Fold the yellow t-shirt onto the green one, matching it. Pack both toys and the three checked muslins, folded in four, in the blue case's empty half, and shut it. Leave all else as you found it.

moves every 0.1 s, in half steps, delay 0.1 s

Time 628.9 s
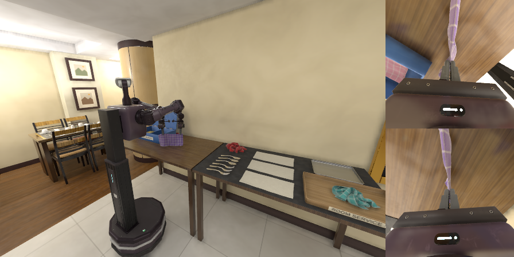C515 R459626650495600500506500600002e463535578 L409626653505600500494500400002e335531659

hold
hold
hold
hold
hold
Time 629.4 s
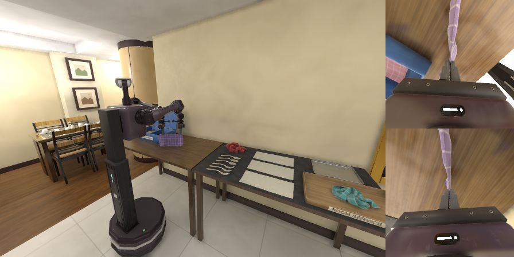C515 R459626650495600500506500600002e463535578 L409626653505600500494500400002e335531659

hold
hold
hold
hold
hold
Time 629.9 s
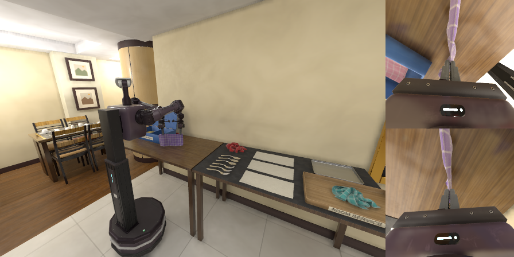C515 R459626650495600500506500600002e463535578 L409626653505600500494500400002e335531659

hold
hold
hold
hold
hold
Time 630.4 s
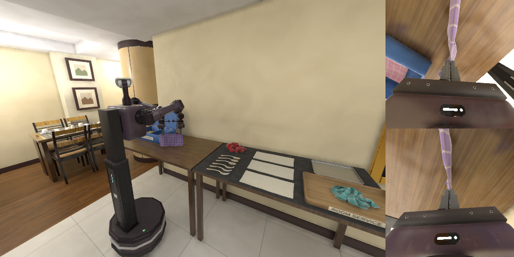C515 R459626650495600500506500600002e463535578 L409626653505600500494500400002e335531659

R498504486504500501500 L498504486502500500500
R498512473 L498512473504500501500
R498514467504500499500 L498514467504500501500
R498514467506500499500 L498514467504500499500
R497520465 L496520467504500499500
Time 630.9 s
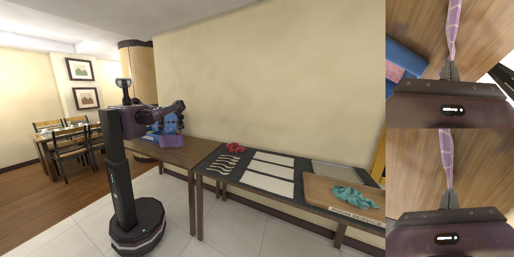C515 R459629645495600503506497600002e469536571 L408629648505600502494503400002e337533659

R497524465504500501500 L497524465504500499500
R497524465506500501500 L497526463504500501500
R497526463 L497526463506500501500
R497530461504500499500 L495530463506500499500
R497534461506500499500 L495534463506500499500e527512492
